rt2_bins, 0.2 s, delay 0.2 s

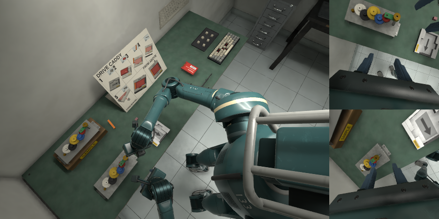R 464 -138 176, 29 6 -95, -87 -39 -29, 45. L 408 -20 140, 32 -23 -92, -57 -82 1, 59. Base. Camera 319 9 961, -1 -41 -91, -100 6 -2

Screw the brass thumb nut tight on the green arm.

1 128 128 128 128 128 128 150 128 128 128 128 128 128 118 128 128 128
